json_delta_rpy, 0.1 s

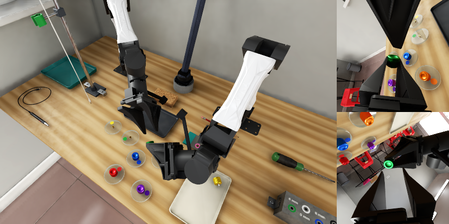R 379 87 158, 68 61 -40, -41 78 47, 42. L 413 114 132, 32 -86 -40, -63 12 -77, 24. Camera 618 311 634, -53 -35 -77, -54 84 -1

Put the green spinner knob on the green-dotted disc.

{"right": {"position": {"x": 7.2, "y": 4.6, "z": -5.6}, "rotation": {"roll": 1.2, "pitch": -0.6, "yaw": 0.9}}, "left": {"grip": 0.18}}
